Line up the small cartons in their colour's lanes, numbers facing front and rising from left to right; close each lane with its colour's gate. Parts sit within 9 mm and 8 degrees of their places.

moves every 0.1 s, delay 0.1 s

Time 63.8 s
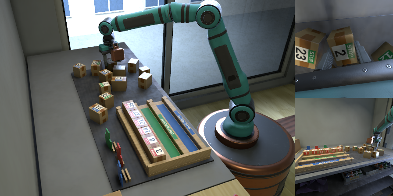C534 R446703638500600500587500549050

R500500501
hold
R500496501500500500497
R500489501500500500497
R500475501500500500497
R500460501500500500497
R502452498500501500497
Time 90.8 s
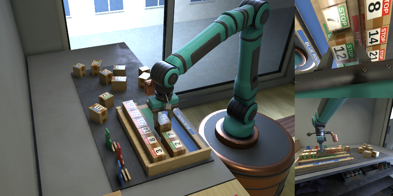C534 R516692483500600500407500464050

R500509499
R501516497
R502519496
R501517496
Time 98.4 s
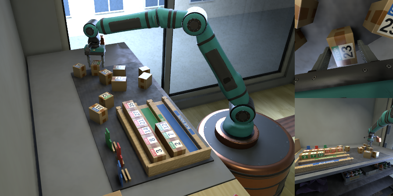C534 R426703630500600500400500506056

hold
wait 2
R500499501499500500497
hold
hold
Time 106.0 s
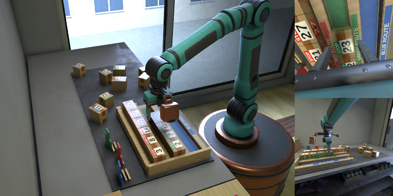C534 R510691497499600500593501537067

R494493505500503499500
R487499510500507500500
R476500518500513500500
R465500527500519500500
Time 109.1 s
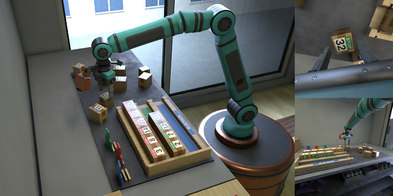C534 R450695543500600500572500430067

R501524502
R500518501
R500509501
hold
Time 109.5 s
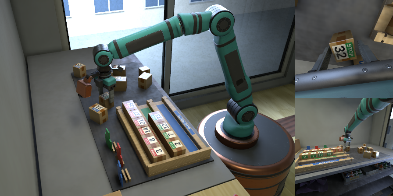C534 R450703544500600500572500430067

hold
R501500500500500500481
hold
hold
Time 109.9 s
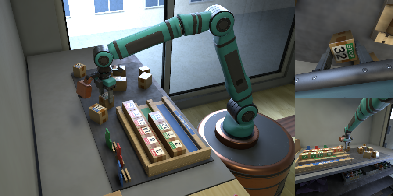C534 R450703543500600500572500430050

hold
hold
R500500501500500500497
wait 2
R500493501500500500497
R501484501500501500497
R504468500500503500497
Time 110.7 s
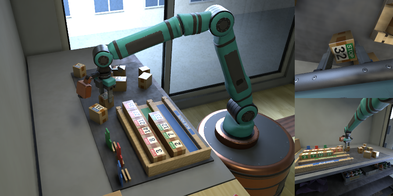C534 R450701543500600500571500430050

R508456497500507500497
R515450493500515501497
R524453489500525501497
R534466484500535500497
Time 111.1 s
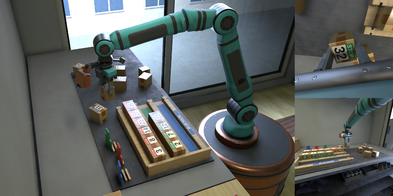C534 R455685541499600500558500419050

R541480479500543500497
R546492476500548500497
R548496475500551500497
R549499475499552500497
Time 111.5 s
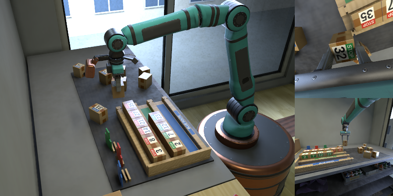C534 R470680532499600500504501400050

R549499475499552500497
R548499476500552500497
R547499476500552500497
R545501477500549499497
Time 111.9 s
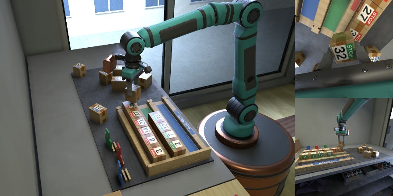C534 R488679523499600501441500419050

R542502479499545499497
R534506483499537499500
R526512487500529500500
R516521492500518500500
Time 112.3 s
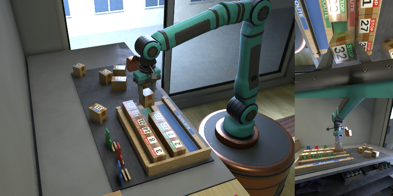C534 R502681516499600500410500457050

R507528496500509500500
R502527499
R500520501
R500510501
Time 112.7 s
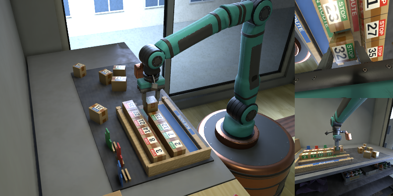C534 R504691515499600501407500464050

hold
hold
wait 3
R498500501
hold
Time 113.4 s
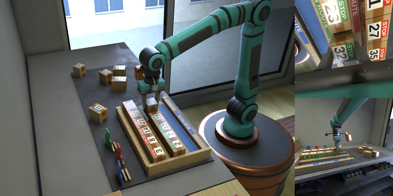C534 R504691515499600500407500464050

hold
R499500501
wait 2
R500504500
R501509499
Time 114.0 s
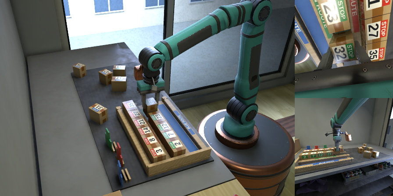C534 R503692515499600500407499464050

R502516497
R502520496
R501518496
R501512497
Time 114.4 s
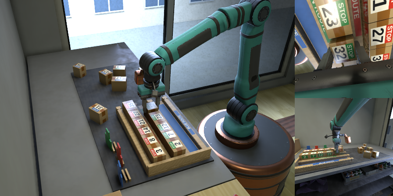C534 R504698513499600501407500464050

hold
R500502500
hold
hold
R499501501500500500517
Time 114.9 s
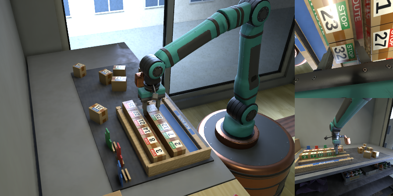C534 R504699513500600501407500464050

hold
hold
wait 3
R500496500
R500489500
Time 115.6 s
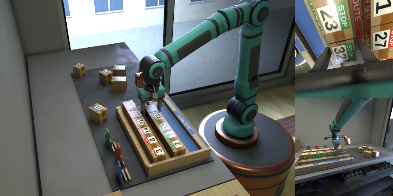C534 R504700513499600501407500464067

R499481502
R498474506499499500500
R494476515499496499500
R489484526500492499500
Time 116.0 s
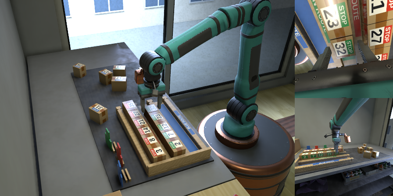C534 R504692514499600500407499463067

R483494540500487499500
R477499553500483500500
R473500563500480500500
R471501568500479500500
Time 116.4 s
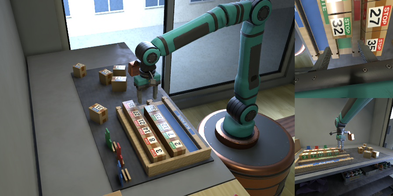C534 R498690529500600500415500448067

R470501571500478500500
R469501572501477501500
R469501572501477501500
R469501572501477501500
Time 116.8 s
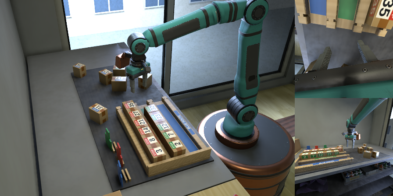C534 R487690554500600499433500426067

R470501572500478500500
R470501572501478500500
R470501572501477500500
R469501572501477500500
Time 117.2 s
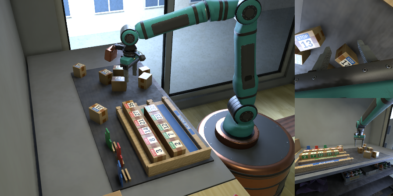C534 R477690580500600499456500410067

R470501570500478500500
R471501567500479500500
R475501560500481501500
R480501549501485501500
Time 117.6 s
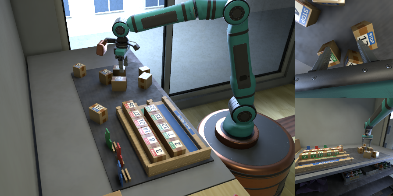C534 R466690605501600499483499401067

R486503534501489500500
R492507520501494500500
R496507510500497500500
R499504504
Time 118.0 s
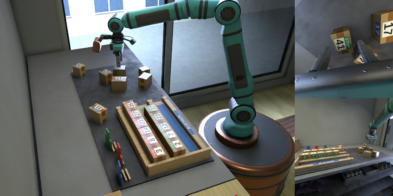C534 R461691616501600500496500400067

hold
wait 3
R500501500
hold
hold
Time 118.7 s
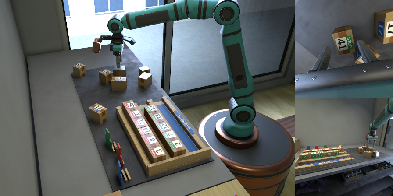C534 R461692616500600500496500400067

hold
R500504501
R500510501
R500520500
R500526500
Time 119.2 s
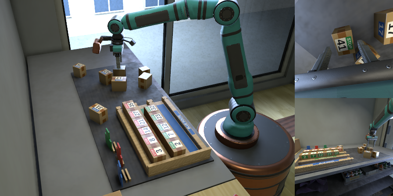C534 R461694616500600500496500400067

R500524500
R500518501
R500509501
R500504501
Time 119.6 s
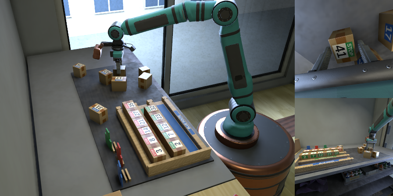C534 R461702616501600500496500400067

hold
R500500501501500500481
hold
hold
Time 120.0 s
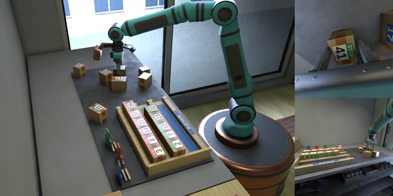C534 R461703616500600500496500400054

hold
hold
R500500501499500500497
hold
hold
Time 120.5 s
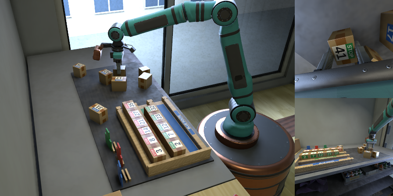C534 R461703616500600500496500400050

hold
R500493500500500500497
R500484500500500500497
R500469501500500501497
R501458500500501500497
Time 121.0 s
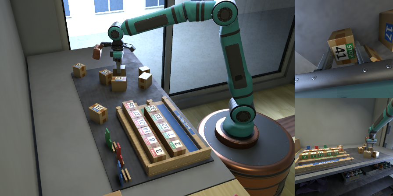C534 R461699616500600500496500400050

R502456496500502500497
R505462490500504500497
R510476478500509500497
R515488466500513500497
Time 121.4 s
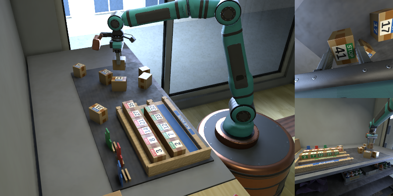C534 R462685614500600500493500400050

R521497451500519500497
R526499441500523500497
R530500435500525500497
R530500433499526500497
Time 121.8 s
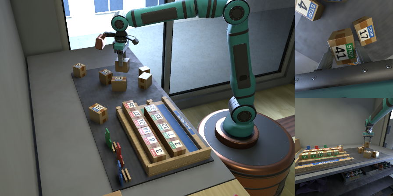C534 R470683595500600501468501405050

R530500432499526500497
R530500431499527500497
R530500431500527500500
R530500431499527500497
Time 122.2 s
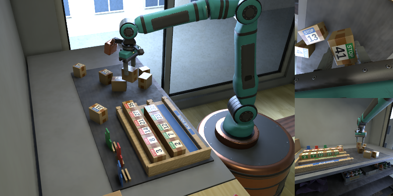C534 R481683570500600501439500421050

R530500431499526499497
R529500432499526499497
R526502438499524499497
R523506446499521500497
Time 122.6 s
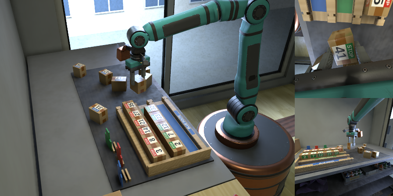C534 R492683545500600501416500446050

R517513459499516500500
R512520471499511500497
R506521485499506499497
R502517494499502500497
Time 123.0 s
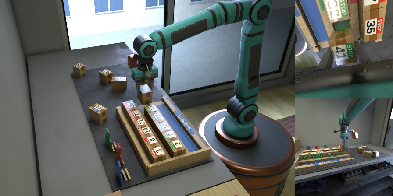C534 R498688530500600500407500463050

R500510500500501500497
R499505501500500500497
R499501501500500500497
R499500501500500500497
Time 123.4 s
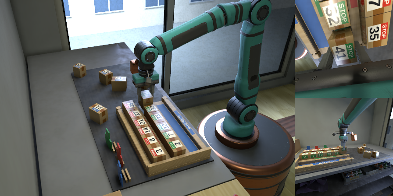C534 R498691529500600500407500464050

R500500501500500500497
hold
R500504499500499500500
R500509498
R500516496500499500500
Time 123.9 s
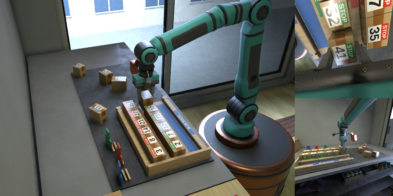C534 R498693529500600500407500464050

R501520496
R501518496
R502512497
R501506499
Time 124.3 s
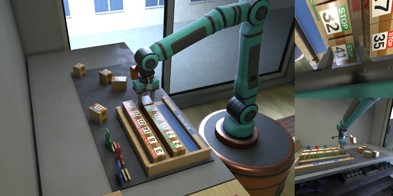C534 R499699527500600501407500463050

R500502500
hold
hold
R500501500500499500517
hold
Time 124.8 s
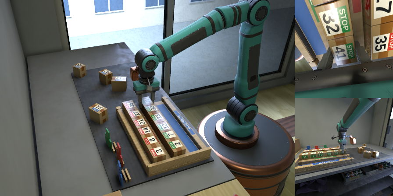C534 R499699527500600500407500463050

hold
R499500501
hold
R499499501
R499495501
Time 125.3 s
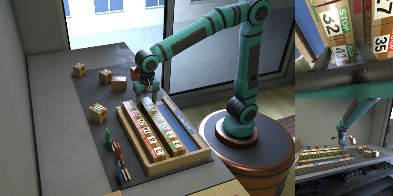C534 R499699527500600500407500462067

R500489501
R500481501
R500474501
R499476503
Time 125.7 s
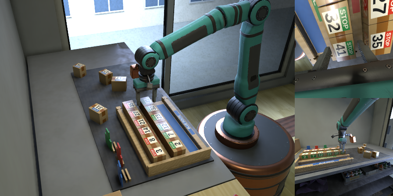C534 R499693527500600500407500462067

R499485506
R499494516
R499499528499499499500
R498500545499498499500
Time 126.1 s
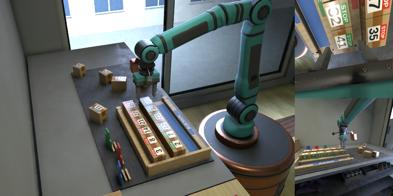C534 R499689531500600500407500462067

R497500560500497500500
R497500570501497500500
R497501576501497500500
R496501578500497500500
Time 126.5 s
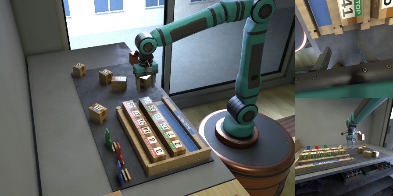C534 R498689555501600500409500459067

R496500579500496500500
R496501579501496500500
R497501579501496500500
R496501578501496500500
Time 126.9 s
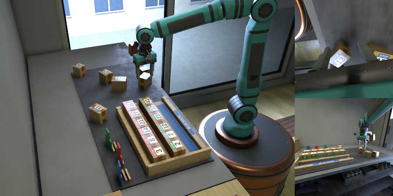C534 R497689583501600499411500454067

R496501576501496500500
R496501567501497500500
R497502555501498500500
R498504539
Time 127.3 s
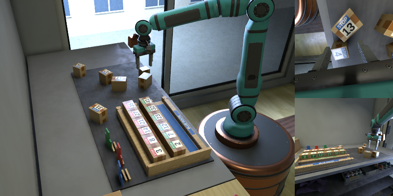C534 R496689607500600499413500451067

R499507523501499500500
R499508511
hold
hold
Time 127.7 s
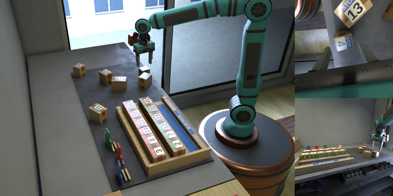C534 R496692613500600500413500450067

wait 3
R499501501
R498501501
hold
hold
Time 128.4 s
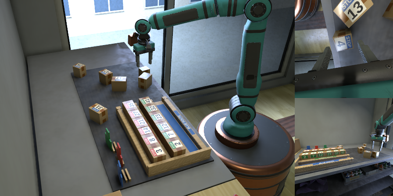C534 R496692613500600500413500450067

hold
R500505501
R500511501
R500521501
R500527501
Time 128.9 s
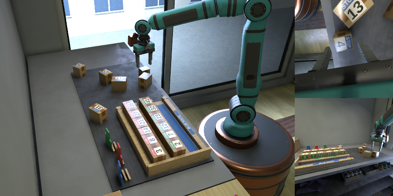C534 R496694613500600500413500450067

R500526501
R500520501
R499511501
hold
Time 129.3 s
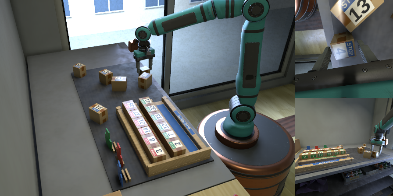C534 R496702613500600500413500450067

hold
R500501501500500500481
hold
hold
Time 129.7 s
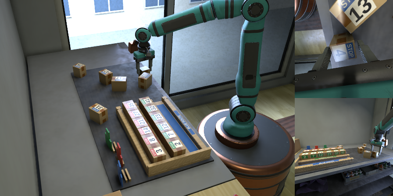C534 R496703614500600500413500450054

hold
hold
R499500500500500500497
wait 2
R499501501
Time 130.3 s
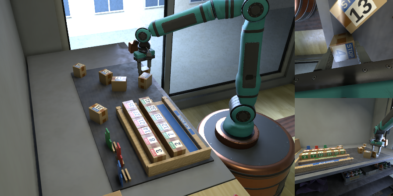C534 R496703613500600500413500450050

hold
R499500501500500500497
R499494501500500500497
R499485501500500500497
R500470501500500500497
R500458501500500500497
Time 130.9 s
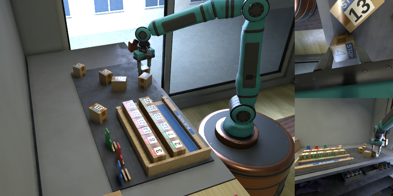C534 R496700613500600500413500450050

R500456501500500500497
R499463501500500500497
R499477501500500500497
R499489500500500500497
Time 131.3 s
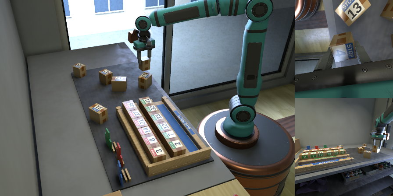C534 R497685613500600500413500450050

R500497499500500500497
R501500495500500500497
R504501485499500500497
R508501473499501500497
